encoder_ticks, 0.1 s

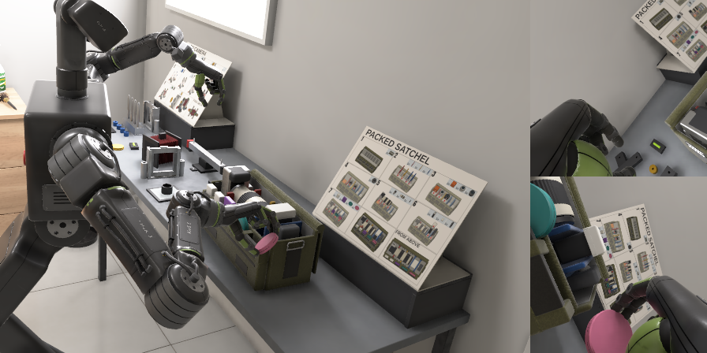R joints 45 50 -73 139 -17 -81 46, 457 -157 171, 66 -30 -69, 73 49 49, 55, tips 15 8 125, 24 78 126, 6 78 126, -10 43 55, -22 42 51. L joints 97 88 -65 121 87 -75 27, 418 355 362, 17 -4 -99, -97 15 -17, 14, tips 15 -26 124, 15 -68 125, 6 -43 74, -10 -40 66, -22 -39 59. Torso joints 429. Base. Camera 44 -1255 814, 31 87 -38, 95 -29 12
2556,2617,1213,3627,1855,1122,2571,55,15,8,125,24,78,126,6,78,126,-10,43,55,-22,42,51,3156,3047,1304,3428,3037,1199,2356,14,15,-26,124,15,-68,125,6,-43,74,-10,-40,66,-22,-39,59,429,0,0,2048

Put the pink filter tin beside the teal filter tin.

2545,2636,1171,3628,1765,1187,2538,40,16,29,123,23,68,124,6,65,123,-10,44,55,-21,42,51,3156,3048,1304,3428,3037,1199,2356,14,15,-27,124,15,-67,125,6,-44,74,-10,-41,65,-21,-39,59,429,0,0,2048
